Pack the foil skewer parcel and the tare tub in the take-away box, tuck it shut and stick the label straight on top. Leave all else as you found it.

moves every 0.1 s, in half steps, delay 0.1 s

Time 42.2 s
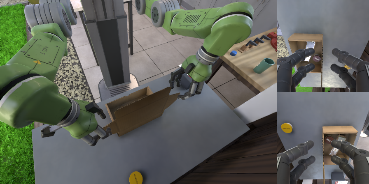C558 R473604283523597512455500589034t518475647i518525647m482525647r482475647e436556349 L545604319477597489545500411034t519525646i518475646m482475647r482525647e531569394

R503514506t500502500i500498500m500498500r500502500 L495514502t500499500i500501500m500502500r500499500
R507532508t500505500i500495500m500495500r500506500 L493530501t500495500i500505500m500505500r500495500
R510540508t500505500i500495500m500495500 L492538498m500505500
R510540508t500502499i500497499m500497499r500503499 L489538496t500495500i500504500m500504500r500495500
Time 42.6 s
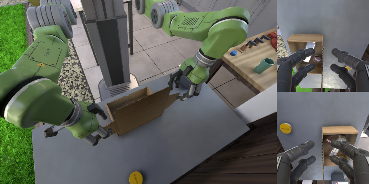C558 R474607283523597512455500589030t518477647i518523647m482523647r482477647e436558349 L544607319477597489545500411031t519524646i518477646m482477647r482524647e531571394

R510536508t500506498i500492497m500492497r500508497 L489536499t500497499i500504499m500505499r500495499
R507530508t500502499i500497499m500497499r500503499 L491532500t500499500i500501500m500501500r500499500
R503516506498500499500t500504500i500494499m500494499r500507499 L495518502t500497499i500504499m500504499r500496499
Rt500506499i500492498m500492498r500509498 Lt500500501i500500501m500499501r500501501
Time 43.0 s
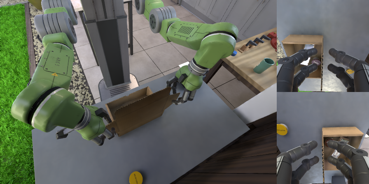C558 R476615284523597512455499589019t518482645i518517645m482517645r482484645e437563350 L542615318477597489545500411022t519519646i518481646m482482646r482518646e530577394

Rt500498501i500503501m500503501r500496501
Ri500506502m500506502
Lm500499500
Ri500503501m500503501
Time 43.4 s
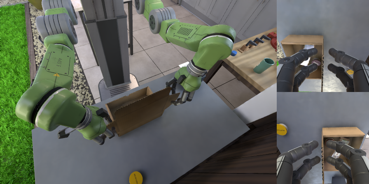C558 R476616285523597512455500589018t518483646i518516645m482516645r482485646e437564351 L542616318477597489545500411022t519519647i518481647m482481647r482519647e529577394

Rt500504500i500496500m500496500r500504500 Lt499494500i500506500m500506500r500494500
Rr500504500
Rt500504500r500504500 Lt500494500i500506500m500506500r500494500
Rt500504500i500496500m500496500r500504500 Lt500494500i500506500m500506500r500494500
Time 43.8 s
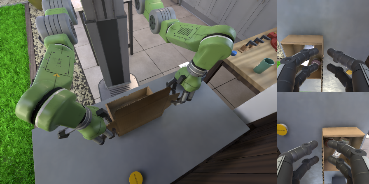C558 R476616284523597512455500589016t518484646i518516646m482516646r482484646e437564351 L542616318477597489545500411014t518515647i518485647m482485647r482515647e529577394

Rt500504500i500496500m500496500r500504500 Lt500494500i500506500m500506500r500494500
Rt500504500i500496500m500496500r500504500 Lt500494500i500506500m500506500r500494500
Rt500504500i500496500m500496500r500504500 Lt500495499i500506499m500506499r500494499
Rt500504500i500496500m500496500r500504500 Lt500495497i500508496m500508496r500492496
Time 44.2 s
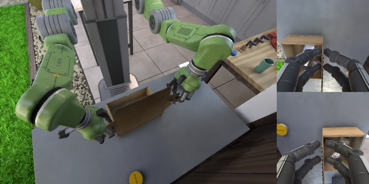C558 R476616285523597512455500589007t518489646i518512646m482512646r482489646e437564351 L542616318477597489545500411001t518508647i518491647m482491647r482509647e529577394

Rt500504500i500496500m500496500r500504500 Lt500490494i500515492m500515492r500486492
Rt500505500i500496500m500496500r500504500 Lt500486493i500520489m500520489r500481490
Rt500501500i500499500m500499500r500501500 Lt500487493m500519490
Rt500505497i500492496m500492496r500508496 Lr500482491
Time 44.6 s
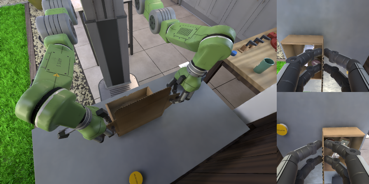C558 R476616284523597512455500589000t518493647i518509647m482508647r482492647e437564351 L542616318477597489545500411000t518506646i518493646m482493646r482507646e529577394

Rt500510494i500484492m500484492r500515492
Rt500513493i500480490m500481490r500519490 Lr500483491
R497498505500510500500i500481490 L498498504500490500500
R497498510500526500500 L495498509500474500500
R494498515500538500500 L492498514498462499500
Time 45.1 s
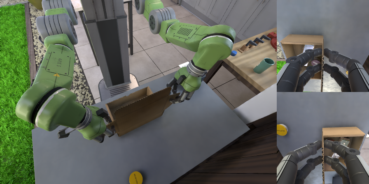C558 R476616285523597511457500590000t518493646i518507646m482507646r482493646e437565351 L542616318478597488548500412000t518506646i518493646m482493646r482506646e529578395

R494496519500548500500i500482491r500517491 L489496517498452499500
R496498520498552499500 L486496517500448500500
R497500521498552499500 L484498516499448502500
R499500522499552497500 L482500515497446501500i500517491
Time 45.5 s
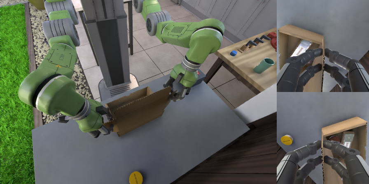C558 R475616288526597502490501599000t518493646i518506646m482507646r482494646e435573358 L540616320483597481574499433000t518507646i518494646m482493646r482506646e526584400

R498500524497554496500 L481502514496446500500
R500502525496554495500 L479500514494448499500
R502502526496552495500 L478500515492448498500
R502502526495552493500 L476502514491448500500
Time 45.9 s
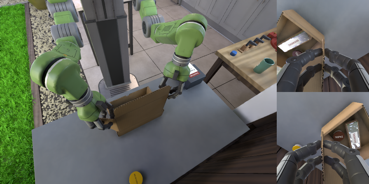C558 R475617292526596489529503596000t518493646i518506646m482507646r482494646e433582368 L537617323493596473594497467000t518507646i518494646m482493646r482506646e521591406

R504502525493552492500 L475502512490448501500
R506504526494552490500 L476504510488448500500
R506506526493552487500 L476506510487448499500
R506506526492550486500 L476506510486450501500
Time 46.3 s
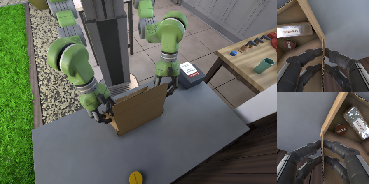C558 R476617297524594474564505577000t518493646i518506646m482507646r482493646e432590378 L532617325506594465600496506000t518507646i518494646m482493646r482506646e516598412

R506506526492550486500 L475506512483450502500
R506508526489548483500 L475508512478452502500
R503514527484544480500 L475512516475456500500
R496522532476534478500 L476522523467466493500
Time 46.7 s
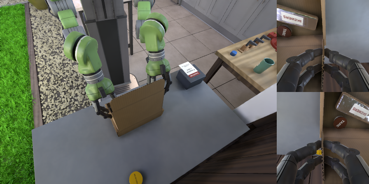C558 R477619302522589459588500548000t518493646i518506646m482507646r482493646e430597388 L528619327520589458590500543000t518507646i518494646m482493646r482506646e512604419

R486532538463518475500 L477532533459482484500
R483536539459506475500 L480536537458494481500
R485534531463500480500 L485534531461500483500e514516612
R491524520474500486500 L489526519473500487500
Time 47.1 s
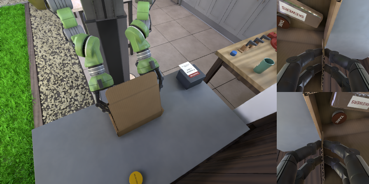C558 R475624308528572436594494534000t518493646i518506646m482507646r482494646e419608408 L523624332535572440583506556000t518507646i518494646m482493646r482506646e510612439

R495512509486500492500 L495514509487500495500
hold
R500500500
hold
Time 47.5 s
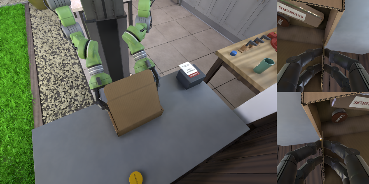C558 R474627311532562428593492535000t518493646i518506646m482507646r482494646e413610417 L522627335539562432583509555000t518507646i518494646m482493646r482506646e512613449

Lt500493497i500509496m500510495r500491496
L503500504t500499500i500501500m500501500r500499500
L505500503t500501500i500499500m500499500r500501500
L505502503t500501500i500499500m500499500r500502500
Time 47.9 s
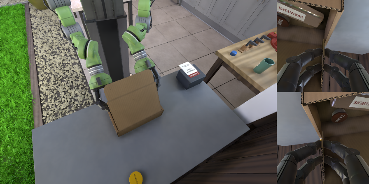C558 R474627311532562428593492535000t518493646i518506646m482507646r482494646e413610417 L522627335539562432583508555000t518508647i518493646m482491647r482507646e512613449

L504500505t500502499i500498499m500499499r500503499
Lt500502499i500497500m500499499r500503500
L503504504494502494500t500506499i500492500m500494499r500507500
L502512501484506487500t500506500m500494500r500507501
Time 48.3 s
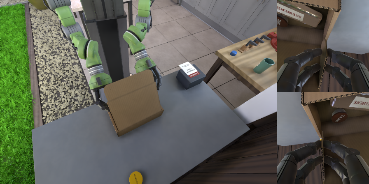C558 R474627311532562428593492535000t518493646i518506646m482507646r482494646e413610417 L523627335539562432583508555006t518513646i518490646m482488647r482510646e512613450

Ri500484492m500481490r500516492 L502518501475508479500
L502522501472510476500t500501500m500498500
L500524500471510475500t500499500
L501524498469510474500
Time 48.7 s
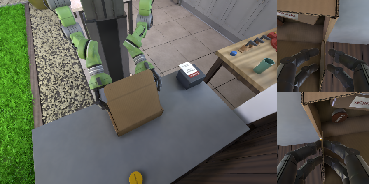C558 R474627311532562428593492535000t518493646i518506646m482507646r482493646e413610417 L524631335543543420587504548017t518517646i518484646m482483647r482516647e514614458

L500520500478510479500
L497510501490506490500
L499502502
hold
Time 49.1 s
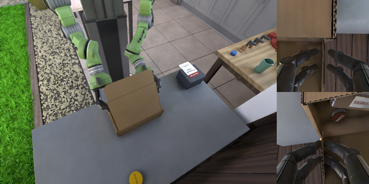C558 R474627311532562428593492535000t518493646i518506646m482507646r482493646e413610417 L524634334542527413590499544016t518516646i518484646m482483646r482516647e516614463

hold
L502504501494502494500t500496500i500504500m500504500r500495500
L502510501488504489500
L500508500490504492500t500496500m500504500r500495500
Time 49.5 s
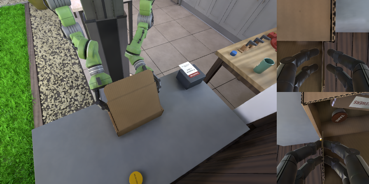C558 R474627311532562428593492535000t518493646i518506646m482507646r482493646e413610417 L524635334542523412590498543013t518514646i518486646m482485646r482514647e516614463

Lt500496500i500504500m500505500r500495500
L499498502t500496500i500504500r500495500
Lt500496500m500505500r500495500
Lt500496500i500504500m500505500r500500499
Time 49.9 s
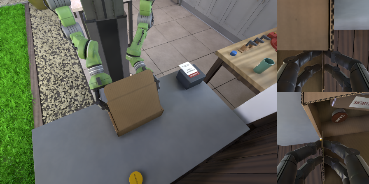C558 R474627311532562428593492535000t518493646i518506646m482507646r482493646e413610417 L524635334541519411591497542003t518510646i518490646m482490646r482509647e516614464

Lt500501500i500504500m500505500r500500499
Li500504500m500501500
Lt500495498i500503498m500505498r500493498
Rt500510495i500488494m500486493r500512494 Lt500489496i500510494m500512494r500485494
Rt500503498i500496498m500495498r500504498 Lt500485493i500517490m500519490r500479490
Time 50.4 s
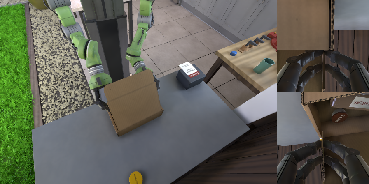C558 R474627311532562428593492535000t518493646i518506646m482507646r482493646e413610417 L524635334541519411591497542000t518509647i518493646m482493647r482509647e516614464

R497500501t500499500i500501500m500501500r500499500 Li500518491m500519490r500480490
R496500500t500499500i500501500m500501500r500499500 Li500518491m500519490
Rt500499500i500502500m500502500r500498500
R496500498t500498500i500502500m500502500r500498500
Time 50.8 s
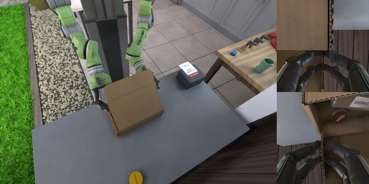C558 R473627311532562428593492535002t518491646i518508646m482510647r482492646e413610418 L524635334541519411591497542000t518507646i518494645m482494646r482507646e516614464

R495500497t500495500i500506500m500505500r500494500
R494498499t500488500i500512501m500512500r500489501
R491494504t500482499i500516500m500517499r500484500
R484478521t500481500i500519501m500518500r500481501
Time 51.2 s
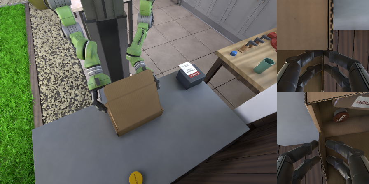C558 R472627310532562428593492535013t518484647i518513646m482515647r482486646e413610418 L524635334541519411591497542000t518507646i518494645m482494646r482507646e516614464

R478462540t500483500i500519500m500518500r500481500
R475452555500496504500t500485500i500519500m500518500r500481500
R474444556500490509500t500488500i500516500m500515500r500484500
R481430556500480521500
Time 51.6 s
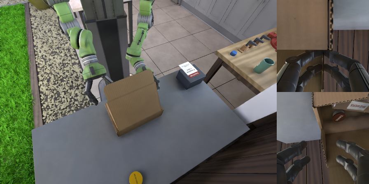C558 R467619319533562429593494537063t518459646i518538647m482539646r482462647e410608423 L524635334541519411591497542000t518507646i518494645m482494646r482507646e516614464

R493416551499470531500
R509408530498460540500
R524412506498454545500
R537422486499452547500
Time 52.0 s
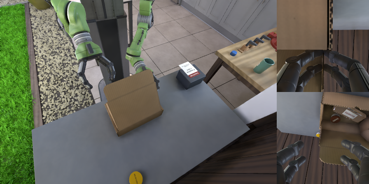C558 R467601328533569436580516558075t518454646i518546647m482546646r482454647e410603422 L524635334541519411591497542000t518507646i518494645m482493646r482507646e516614464

R547434473502450547500
R555450466503450545500
R562464466504450543500e565440415
R569478470503448540500e568450421
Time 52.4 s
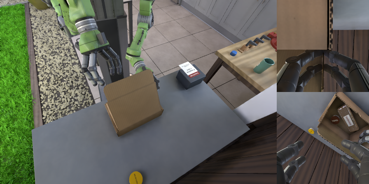C558 R478589322529581449543537582076t518454646i518546647m482546646r482454647e423590403 L524635334542519411591497542000t518507646i518494645m482493646r482507646e516614464

R574492472504446539500e568454430 Le500500500
R579508481507444538500e565454440 Le500508500
R580518491508444536500
R576524498509446534500
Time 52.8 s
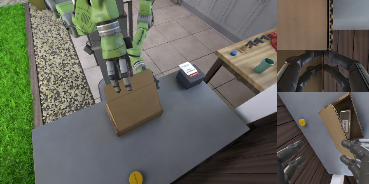C558 R494588317521591463495539592076t518454646i518546647m482546646r482454647e438579387 L524635334542520411591497542000t518507646i518494645m482494646r482507646e516614464

R566534509509448530500
R536534517507462520500
R507530524503478511500
R490528531501490503500
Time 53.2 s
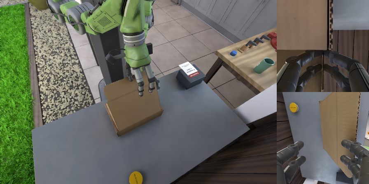C558 R505595319512596475459528587076t518454646i518546647m482546646r482454647e448571382 L524635334541520411591497542000t518507646i518494645m482493646r482507646e516614464

R483530534 Li500517492r500480490
R483536532
R486544526
R489550519i500503500m500503501
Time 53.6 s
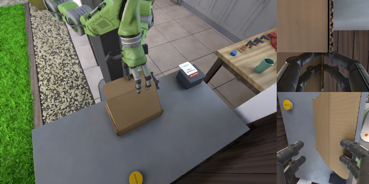C558 R503600325513596475457528586073t518454646i518543647m482544646r482454647e445576387 L524636334541520411591497542000t518507646i518493646m482493646r482507646e516614464

R494554511i500505500
R496554503m500505501
R499548497i500506500
R497514501m500507500
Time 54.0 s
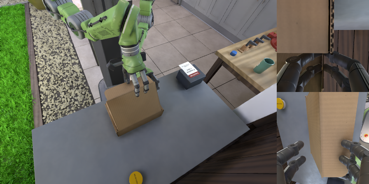C558 R502611327513596476457527586076t518454646i518546646m482543647r482454647e442582390 L524636334541519411591497542000t518507646i518493646m482493646r482507646e516614464

R497478505i500500501
R498460504i500498500m500505500
R498462499m500503500
R498476499m500499500
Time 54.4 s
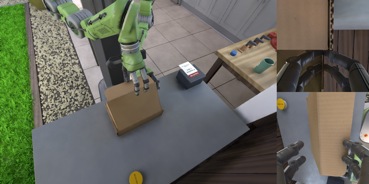C558 R502607328513596476457528586078t518454646i518548647m482549647r482454647e442581389 L524635334541519411591497542000t518507646i518494646m482493646r482507646e516614464

Rm500497500
Rm500496500
hold
Rm500497500
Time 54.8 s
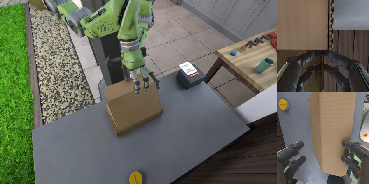C558 R502605327513596475457528586076t518454646i518546646m482547646r482454647e443579389 L524635334541520411591497542000t518507646i518494646m482493646r482507646e516614464

hold
Lt500490496i500513494m500515493r500485493
Rm500501500 L499500502t500497499i500505498m500505498r500495498
Rm500501500 L501500503t500501500i500499500m500499500r500501500
Lt500501500i500499500m500499500r500501500
L501500503t500502500i500498500m500499500r500502500
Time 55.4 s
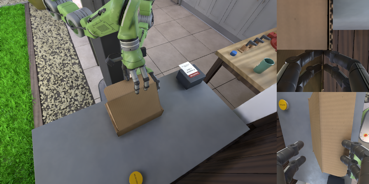C558 R502605327513596475457528586076t518454646i518546646m482546647r482454647e443579389 L524635334541520411591497542000t518508646i518493646m482492647r482508647e516614464

L503500504t500502500i500498500m500498500r500502500
Lt500506500i500494500m500494500r500506500
L500498504t500511500i500487500m500487499r500511500
L497496510t500515500i500482500m500482499r500516500
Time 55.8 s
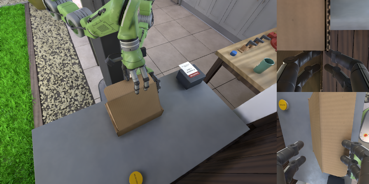C558 R502605327513596475457528586076t518454647i518546646m482546646r482454647e443579389 L525635334541520411591497542010t518513647i518488646m482487647r482512647e516614465

Ri500499501 L486492529t500517500i500482500m500482500r500518500
L476488553t500518500i500482500m500482500r500519500
L470484563
L471482566503500499500i500493500m500493500
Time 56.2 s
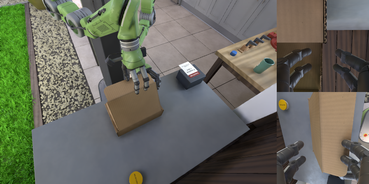C558 R502605327513596475457528586076t518454647i518546647m482546646r482454647e443579389 L522634341541520411591497542047t518532647i518469647m482469647r482530647e519612469

L483474559519502494500
L498462549538504489500
L515450540554506489500
Ri500501500 L526440535563510489500
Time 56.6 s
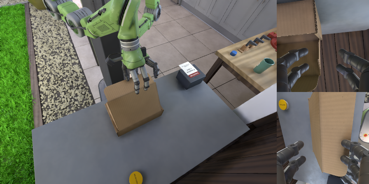C558 R502605327512596475457528586075t518454647i518545647m482546646r482454647e443579389 L519628355541535416591485538060t518538647i518462647m482462646r482537647e528607476

R498498499500500500500 L532432524563516489500
L534432509563520489500
R497500501 L537436491562526491500
Ri500501499 L539442474562530495500
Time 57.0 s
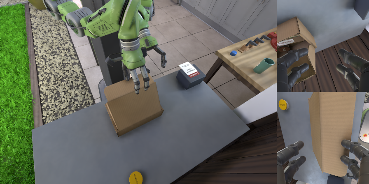C558 R502604327512596476457527586076t518454647i518545647m482546646r482454647e443579388 L527615359536568435592465514060t518538647i518462647m482462647r482537647e517606471

L539448453558534498500
L537456433556536499500
L533470420547536501500
L527484410539538503500
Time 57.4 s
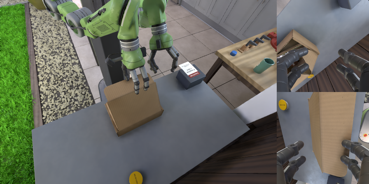C558 R502605327512596476457527586076t518454647i518546646m482546646r482454647e443579389 L534608350525588459591464479060t518538647i518462647m482462647r482538647e511598438

L521500404534538505500
L515514399527538505500
L507526396518536508500
L499536397511534508500
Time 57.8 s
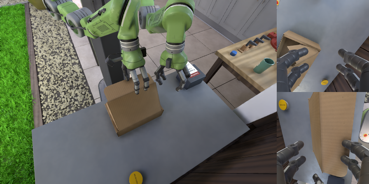C558 R502605327512596475457527586076t518454647i518546646m482546646r482454647e443579389 L538608327511598481580480443060t518538647i518462647m482462647r482538647e517583410

L494546403505532507500
L487556411502530505500
L480564416497528505500
L473572424492526507500
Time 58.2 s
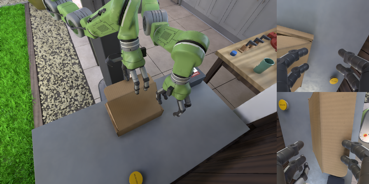C558 R502605327512596476457527586076t518454647i518546646m482546646r482454647e443579389 L537619306501599486565489425060t518538647i518462647m482462647r482538647e521578390

Rm500500501 L468580434485526506500
L461586447481524506500
L459582462482522504500
L461572479485518503500
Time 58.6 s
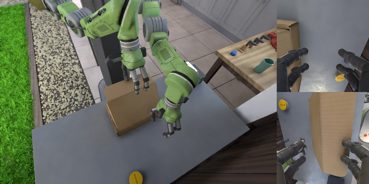C558 R502605327512596476457527586076t518454647i518546646m482546647r482454647e443579389 L530636293493598480550486415060t518538647i518462647m482462647r482538647e521580382

L472550494489512503500
L486524501492504502500
L495508502
hold
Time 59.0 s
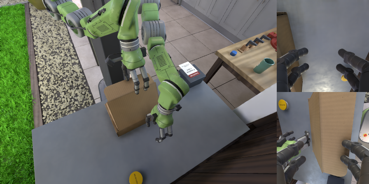C558 R502605327512596476457527586076t518454647i518546646m482546647r482454647e443579389 L525645290490596474544481412060t518538647i518462647m482462647r482538647e520585383

Rm500500499
L499500502500500500500
R500500500502500501500 L498498504
R501504498509500505500 L495498509
R501508498518500510500i500499501 L492498514
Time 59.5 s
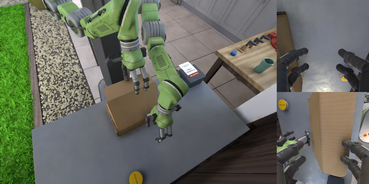C558 R502605327512596476457526586077t518454647i518546646m482546646r482454647e443578389 L525645290490596474544481412060t518538647i518462647m482462647r482538647e520585383

R499512497519500511500 L493500512
R498516499515500506500i500500501
R496526507503500499500
R494534511493500496500
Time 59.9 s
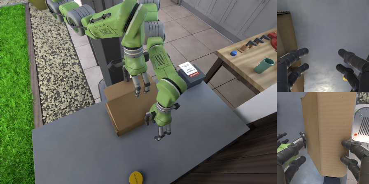C558 R502608327505599489455512589076t518454647i518546647m482545646r482454647e447574384 L524645292490596474544481412059t518538647i518463647m482462647r482538647e519587385

R493540512491500495500
R495542509493500496500 Li500498500
R499544502500500500500
R502544496507500504500 Li500497500
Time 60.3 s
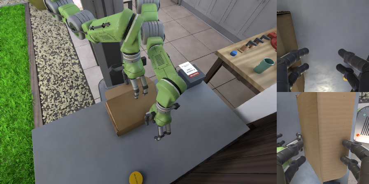C558 R501616328508599485456517588077t518454646i518547647m482546646r482454647e443581387 L524645292490596474544481412059t518538647i518464647m482462647r482538647e519587385

R502544496511500506500m500500501
R502542496511500506500i500497500m500499501 Li500496500
R500542496509500505500
R500542496505500503500i500496500m500497501
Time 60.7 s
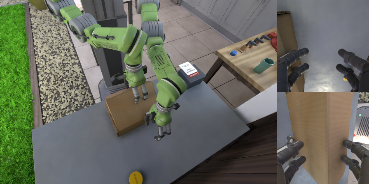C558 R501625328503600493455508589079t518454646i518549647m482548646r482454647e446582384 L524645292490596474544481412059t518538647i518463647m482462647r482538647e519587385

R500542496500500500500i500495500 Li500496500
R501542498493500496500m500496501
R497540505486500492500i500494499
R493536512484500491500t500503500i500494500m500494500r500506500
